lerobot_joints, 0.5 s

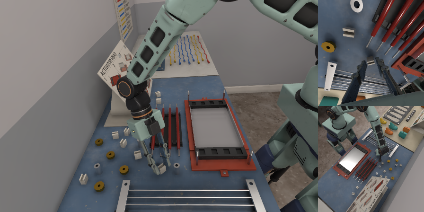R joints -9 55 -17 92 35 56 21, 503 43 36, -23 26 -94, -75 -66 0, 35. Torso joints 403. Base. Camera 450 459 564, 8 -82 -57, -100 -4 -8
{"j1.pos": -8.5, "j2.pos": 54.9, "j3.pos": -16.5, "j4.pos": 91.5, "j5.pos": 34.5, "j6.pos": 55.7, "j7.pos": 20.7, "grip.pos": 25, "t1.pos": 403.3, "forward.pos": 0.0, "left.pos": 0.0, "turn_left.pos": 0.0}

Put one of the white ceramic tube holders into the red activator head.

{"j1.pos": -8.5, "j2.pos": 54.9, "j3.pos": -16.5, "j4.pos": 91.5, "j5.pos": 34.5, "j6.pos": 55.7, "j7.pos": 20.7, "grip.pos": 10, "t1.pos": 403.2, "forward.pos": 0.0, "left.pos": 0.1, "turn_left.pos": 0.0}
